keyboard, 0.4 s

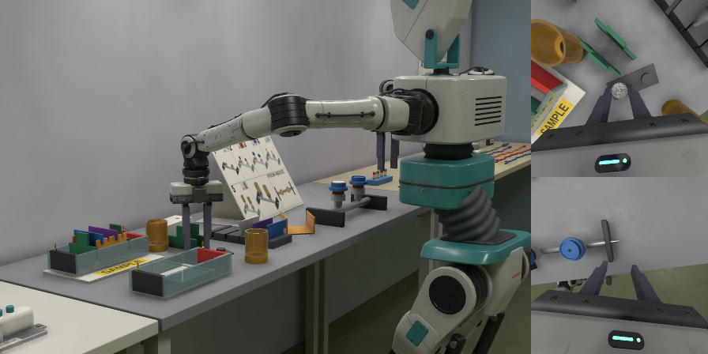R 413 353 2503, 0 100 0, 76 0 65, 56. L -174 473 1866, 0 100 0, 96 0 29, 38. Base. Camera 1281, 0 15 99, 100 0 0

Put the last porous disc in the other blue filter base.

L> r36 x3
